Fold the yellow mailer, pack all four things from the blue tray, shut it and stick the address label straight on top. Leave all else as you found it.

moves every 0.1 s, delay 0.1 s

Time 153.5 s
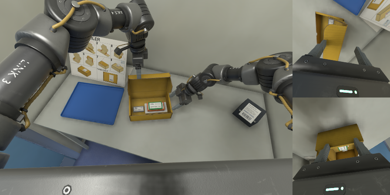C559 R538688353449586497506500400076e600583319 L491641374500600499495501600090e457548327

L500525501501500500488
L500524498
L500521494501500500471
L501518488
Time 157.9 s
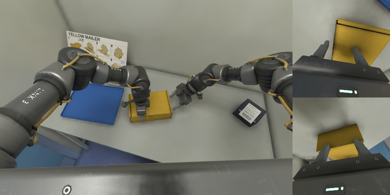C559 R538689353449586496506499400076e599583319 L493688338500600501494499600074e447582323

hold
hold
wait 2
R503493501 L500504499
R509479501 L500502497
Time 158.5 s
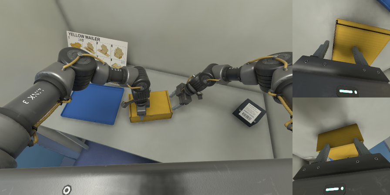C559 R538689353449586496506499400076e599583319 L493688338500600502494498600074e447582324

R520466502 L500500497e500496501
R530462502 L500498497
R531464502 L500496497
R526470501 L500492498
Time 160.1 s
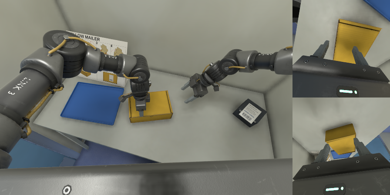C559 R552669353450586497506500400076e615568314 L493673336500600500494500600074e443571326

L500500500
hold
L500500499
hold
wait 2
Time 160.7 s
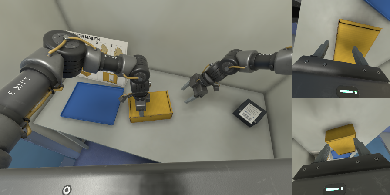C559 R552669353450586497506500400076e615568314 L493673336500600500494500600074e443571326

B499500495
B498500482
R501500499 B495500463
L502499499500501500500 B493500446
R504500498500501500500 B492500436
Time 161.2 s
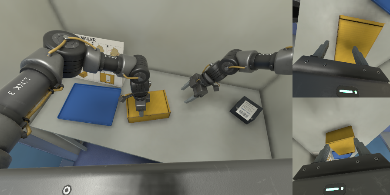C559 R553669353450587497506500400076e616568314 L494673336500600500494500600074e444571326

B492500436
B493500445
B495500461
B498500480
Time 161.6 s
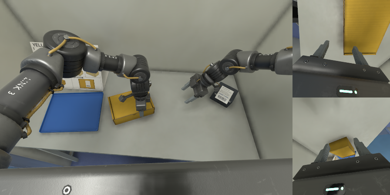C559 R552670353450586497505500400076e614568315 L493673336499600500495500600074e442571327

R496500501
R497500502 L497501501
R498500501500499500500
R500500500
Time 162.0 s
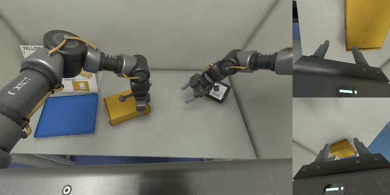C559 R553669353450587497505500400076e615568314 L493673336500600500495500600074e443571326

hold
hold
hold
hold
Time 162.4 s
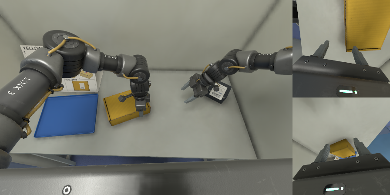C559 R552669353450586497506500400076e614568315 L493673336500600500495500600074e443571327

R519500502504509490492
R539499504509518481482
R556497506513526474500
R561497506516529473485e515488491
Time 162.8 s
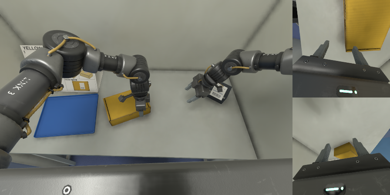C559 R560670354462592507494505400063e619566312 L493673336500600500495500600074e443571326

R564496506519530472500e510492494
R563495506522530473490e501499499
R563495506524530474500e496511501
R558498506525528477500e494526500
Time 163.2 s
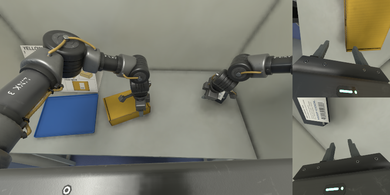C559 R585668356507593537463537415038e623563309 L493673336500600500495500600074e443571327

R540512504517518485500e492531499
R521526502508508493500e493526499
R508523501e494515500
Re497506500
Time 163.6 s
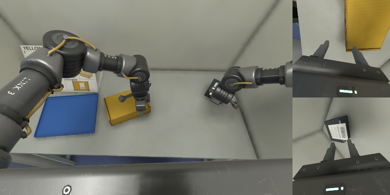C559 R602672358538577551455564438038e621572309 L493673336500600500495500600074e443571326

hold
hold
hold
hold
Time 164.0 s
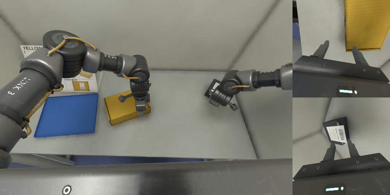C559 R602674358538577552455564438038e620574309 L493673336500600500495500600074e443571326

hold
R503508504
R506516508
R509522509
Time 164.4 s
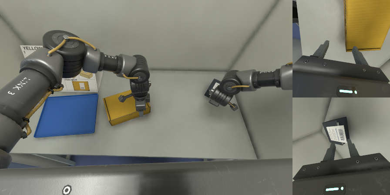C559 R602675358538577552455564438038e620574309 L493673336500600500495500600074e443571326

R510522510501500500500e498517495
R510523511
R511522511
R510517513500500500500
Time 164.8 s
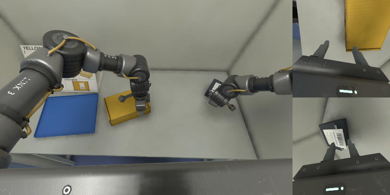C559 R607685362538576552455564438038e619580308 L493673336500600500495500600074e443571326

R510512514
R506505510
R503498503
R500492500
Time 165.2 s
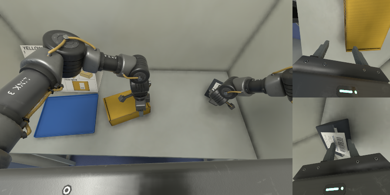C559 R610690367539577552455564438038e616584308 L493673336500600500495500600074e443571326

R500489500
R501487501
R500489501500500500462
R499491500
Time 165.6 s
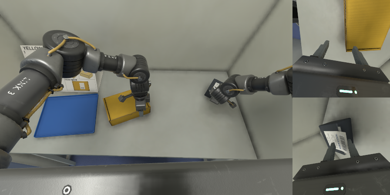C559 R611686368538577552455564438038e618581308 L493673336500600500495500600074e443571326

R498494498
hold
hold
hold
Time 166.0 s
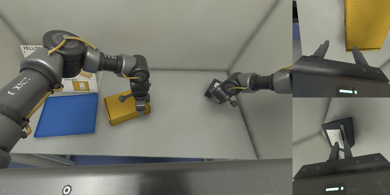C559 R610684367538576552455564439008e619579308 L493673336500600500495500600074e443571326

R501498500
R502488502
R503476504e507483501
R505468507
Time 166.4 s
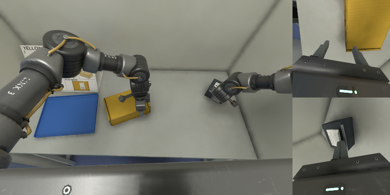C559 R610682367538577552454564438000e620578307 L493673336500600500495500600074e443571326

R506466508
R508465510
R508465512
R508467512e507479499
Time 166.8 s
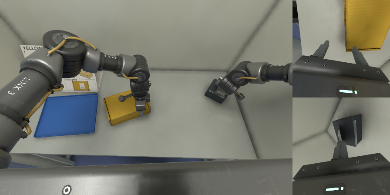C559 R613669370538577552455564438000e624570307 L493673336500600500495500600074e443571326

R507472511e505481500
R505483507
R502493502
hold
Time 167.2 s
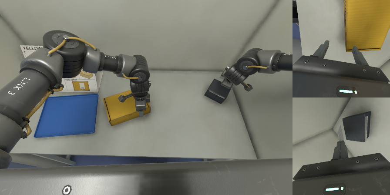C559 R616658375538577552455564438000e626563306 L493673336500600500495500600074e443571326

hold
hold
R477501497499496500500 L490498502500506500496
R453501493498491501500 L479496503500512500491
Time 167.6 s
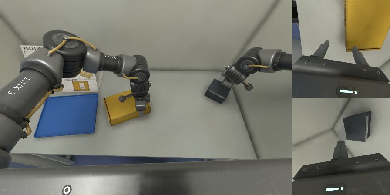C559 R616658375538576552455564439000e627563306 L493673336500600500495500600074e443571326

R436500491498488501500e479501517 L468495505500516500500
R433499490498488501500e475501519 L464495506500519499495
R433499490498487500500e471503520 L462494507500520500500
R434501489498487501500e470504519 L462494507500521500495
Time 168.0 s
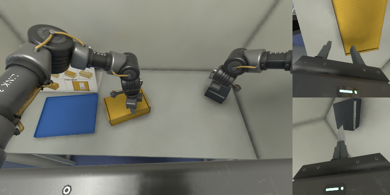C559 R594658372530578555463562431000e619563312 L482671338500600500516500599060e434567328

R435501490498487501500 L463493506500521500500
R434501490498487501500 L463493506500521500495
R433501489499487500500e461507518 L462494506500521500500e468492497
R433500489499487501500e459506516 L462494507500520500495e466495493
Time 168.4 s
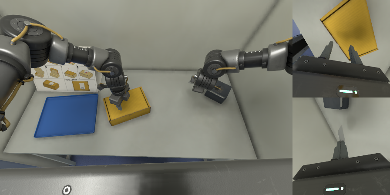C559 R567658368519580557476560424000e606566320 L467669341500600500544500590050e421561328

R432500489500486501500e456504515 L461494506500521500500e470493493
R434500489500487501500 L462494506500521500495e470493493
R435500489500487500500 L463494506500521500500e469494491
R435500489500487500500 L464494506500520500495e468498489
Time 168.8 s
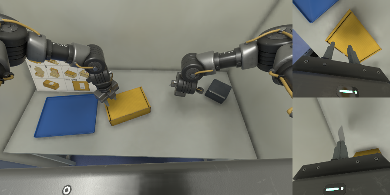C559 R540658364507580559490560420000e589568326 L452666344500600500568500573040e408558325

R433500489501486500500 L463494507500521500500e471494489
R433500489501487501500 L463496507500521500495e475494490
R434499489502487501500 L468499512500521500500e482499492
R434500489502487501500 L476506515500519500500e490508495
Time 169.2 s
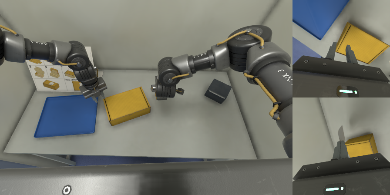C559 R513659360496580560505560420000e570570329 L437665347500600500586500551030e397556321

R434500489502487500500 L493514520500512500500e507514502
R434500489502487500500 L508520522
R437499490503487501500 L515519519
R445499491503489501500 L513515514
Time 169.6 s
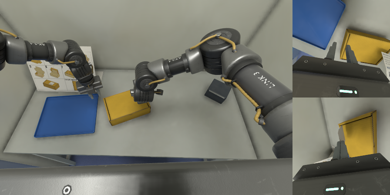C559 R486658356485578560519562424000e551572328 L433669354501600500594500535030e398561322

R465499493502493501500 L508508507
R486499496
hold
hold
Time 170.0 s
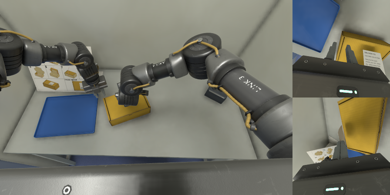C559 R471658354478576561526564428000e541573326 L436673358500600500594500535030e404565323

hold
L500500501
R500500500
hold
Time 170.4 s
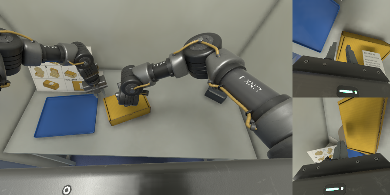C559 R471658354478576561526565428000e541573326 L436673358500600500594500535030e403565323

hold
R509507502
R516515503 L503500500
R516523499e509509500 L516504504
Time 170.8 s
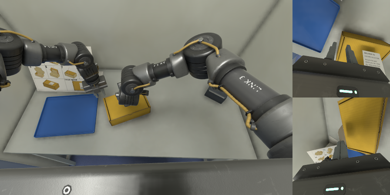C559 R472659354478576561526565428000e542574326 L436673358500600500594500535030e404565323

R509527493 L532507508
R506529490 L543510511
R505529489 L546510512
R505529488 L549512512
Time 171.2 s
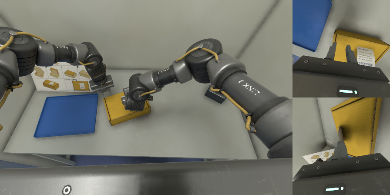C559 R476669352478576561526565428000e544579325 L446675361500600500594500535030e413568325

R504528489 L548514511
R503522492e504519493 L544519508
R502517495e504516494 L538524505
Re503509496 L524520502
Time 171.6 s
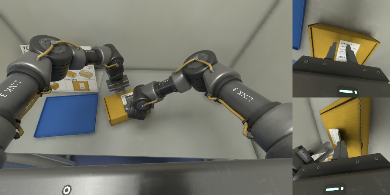C559 R478680348478576561526565428000e544587322 L465681365500600500594500535030e434575326

R500503499 L509511501
L500505500
L499505499
L499506500
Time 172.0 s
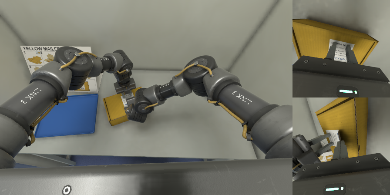C559 R478683348478576561526565428000e544589321 L471687365500600500594500535030e443581323

R499499500500500500516 L499508500
hold
hold
hold
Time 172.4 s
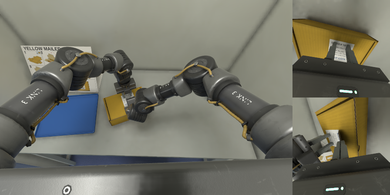C559 R478683348478576561526565428008e545590322 L472688366500600500594500535030e444582324

hold
R500496498
R502493498
R503488496
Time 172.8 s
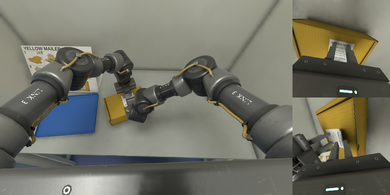C559 R478682348478576561526565428016e545589322 L472688366500600501594500535030e444582324

R503484493
R503478491
R507475490e511493506
R523474493e523489509
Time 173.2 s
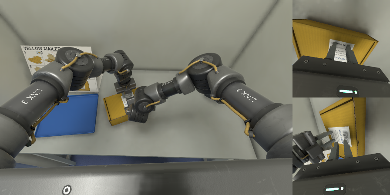C559 R479676344478576561526565428016e548588323 L472688366500600501594500535030e444582324

R539475497e537487510
R549476500e546484510
R549476500e546482509
R545479500
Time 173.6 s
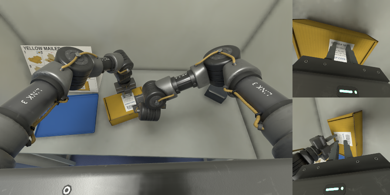C559 R492665341478576561526565428016e561582327 L472687366500600501594500535030e444582324

R537483501
R522491501499500499500
R508497502
hold
